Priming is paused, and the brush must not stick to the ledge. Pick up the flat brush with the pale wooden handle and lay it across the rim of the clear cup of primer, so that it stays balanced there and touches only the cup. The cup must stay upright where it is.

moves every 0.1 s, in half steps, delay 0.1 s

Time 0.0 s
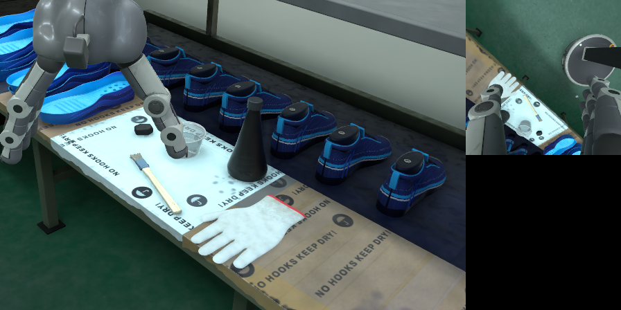C531 R466576377500600500400500496152t500408676i530590678m500590678r470590678e384471419

hold
Ri500503499r500503499
Ri500513494r500513494
Ri500520490r500520490
Ri500528483r500528483
Ri500522485r500522485
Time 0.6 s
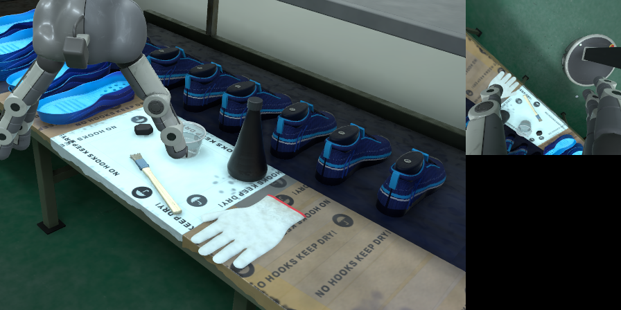C531 R466576377500600500400500496152t500408676i530606671m500590678r470606671e384471419

Ri500512491r500512491
Ri500506495r500506495
Ri500503497r500503497
Rt500501500m500499500
R502504512500496500500t500509500m500491500
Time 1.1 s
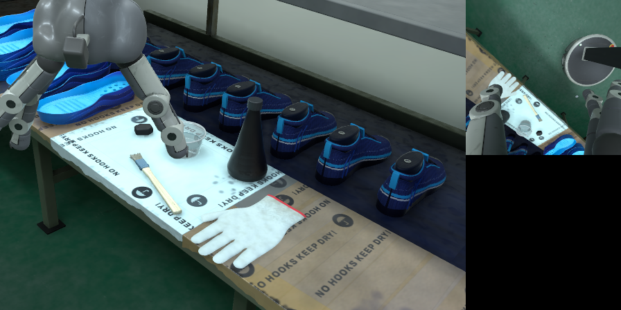C531 R466576377500600500400500496152t500407676i530623659m500590678r470623659e384471419

R504514531500490500500t500512500m500488500
R508524554500484500500t500511499m500489499
R512532572500484500500t500509499m500490499
R513538587500484500500t500507500m500489500
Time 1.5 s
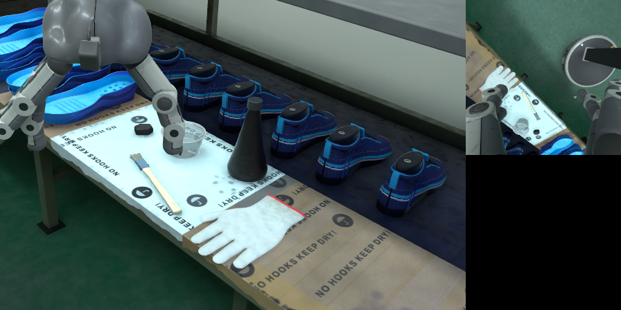C531 R467579384500600500401500489136t500418676i530621660m500578678r470621660e384472422

R513540591500484500500t500507500m500488500
R513540589500486500500t500507500m500488500
R513544587500486498500t500507500m500488500
R514548585500484498500t500508500m500488500e510522530
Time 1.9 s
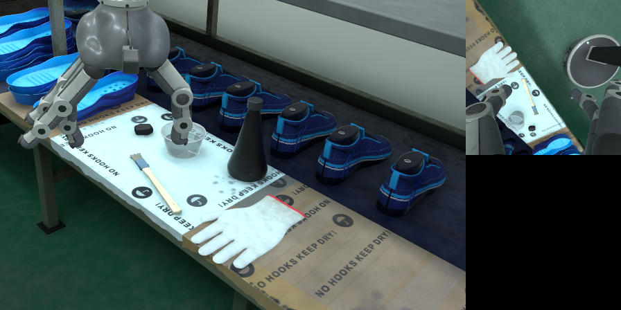C531 R470587403499600500402499478114t500427676i530621660m500564678r470621660e385476430

R512552583500484500500t500508499m500488500e512526528
R511558578500484500500t500509500m500488498
R511564574500484498500t500509499m500488492
R509570564502486498500t500510500m500488487
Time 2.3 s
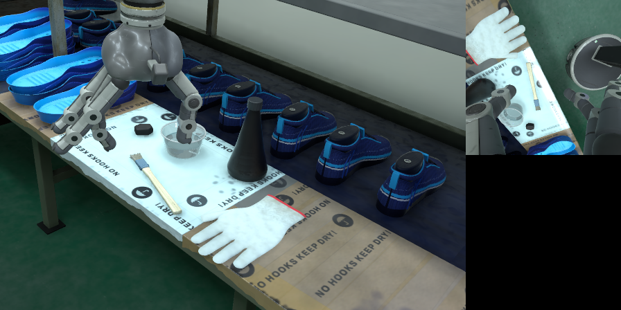C531 R473599421499600499406499466091t500435676i530621660m500550678r470621660e388482437

R507576552502486500500t500510500m500488485
R507570535500484500500t500510500m500489489
R503560523500484498500t500510497m500489495
R502548512502490498500t500512490m500491498
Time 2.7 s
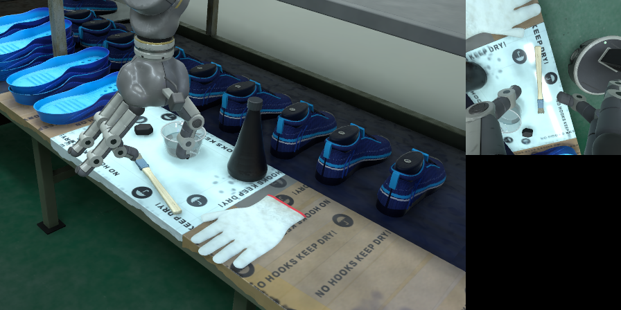C531 R475615433499600499411499455064t500446676i530621660m500533662r470621660e393491443

R501538506t500512486m500495500
R502530502500498498500t500512485m500497500
R498524500t500511490
R498514500t500508495
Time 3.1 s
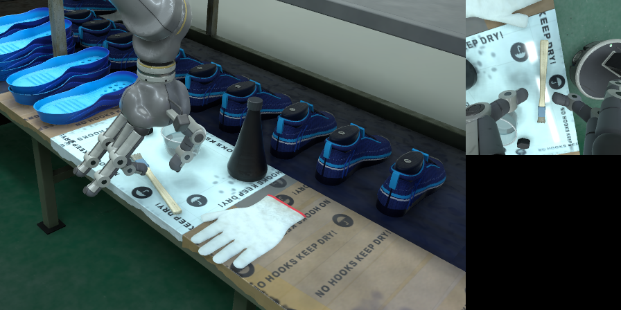C531 R475624435500600500413500451040t500462663i530621660m500525660r470621660e396496444

Rt500506499
R500500500t500505500
Rt500499501m500499500
Rt500499500i500502499m500496499r500502499
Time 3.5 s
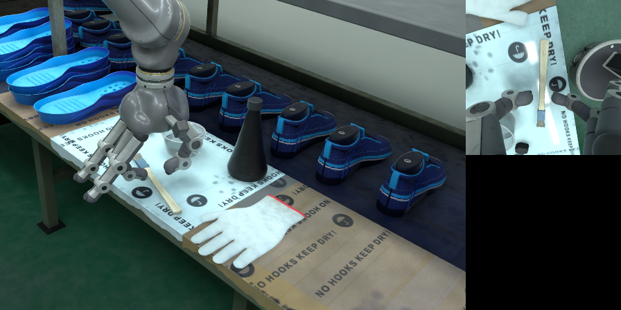C531 R475626435500600500413500451031t500470657i530621660m500524660r470621660e397497444

R500502500t500501500i500503497m500499499r500503497
R500508500t500504499i500501499m500496498r500501499
R502510500500502502500t500504500i500503497m500502500r500503497
R502512498m500502501
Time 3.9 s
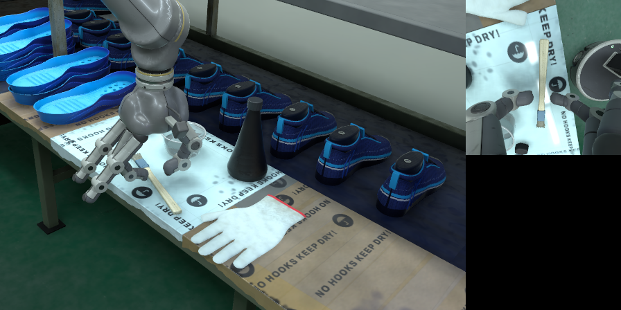C531 R475627435500600500413500451027t500471657i530623658m500522659r470623658e397498444

R500512498
R500510500
R500510500e505502495
R500512500
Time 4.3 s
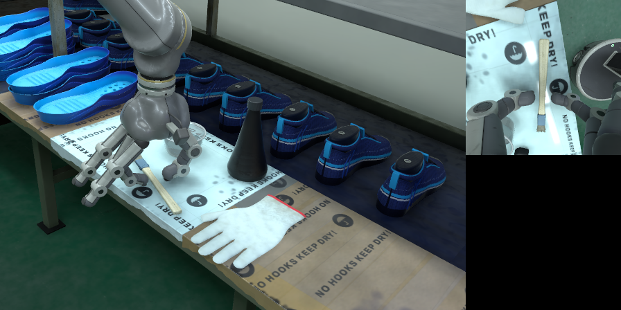C531 R475629435499600500413499451027t500474658i530625657m500523660r470625657e398500444

R500510500
R500510502
R498512502
R500500500m500501501
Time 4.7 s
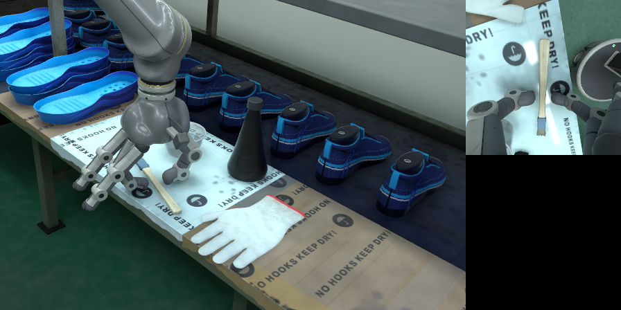C531 R476631435500600500413500451026t500474657i530625656m500524659r470625656e399500444

R498498500t500499501
hold
hold
hold
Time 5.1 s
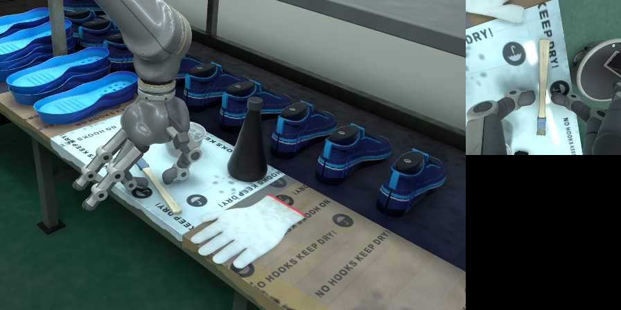C531 R475631435499600500413500451027t500474658i530625656m500524660r470625656e399500444

hold
R500496500t500505500m500495500
R500492502
R500492500m500495500
Rt500503500m500495500
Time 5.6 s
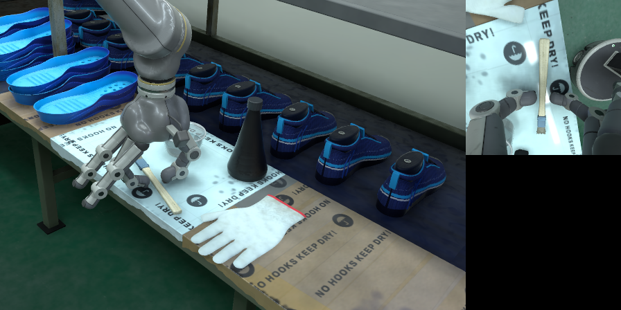C531 R475630435499600500413499451020t500477658i530625656m500520660r470625656e399500444

Rt500503500m500495500
Rt500503500m500495500
Rt500504500m500495500
Rt500504500m500495500
